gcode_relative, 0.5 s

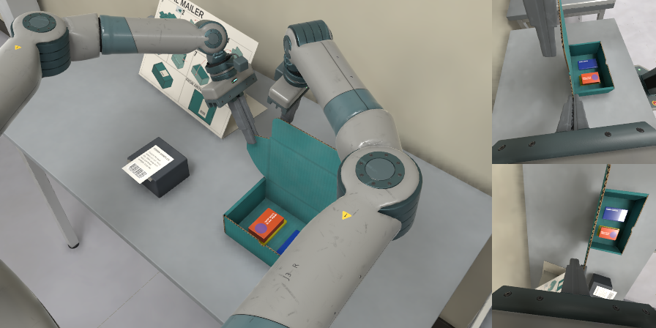R 762 81 288, 17 24 -95, -98 0 -18, 0. L 736 160 194, -2 -50 -87, -100 0 3, 2. Base. Camera 101 -368 1038, 50 43 -75, 64 -76 -1

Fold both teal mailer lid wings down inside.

T1 G91 G1 X-42.2 Y0.5 Z-0.2
T2 G91 G1 X0.0 Y0.0 Z0.0 A0.0 B0.0 C0.0 S0.0
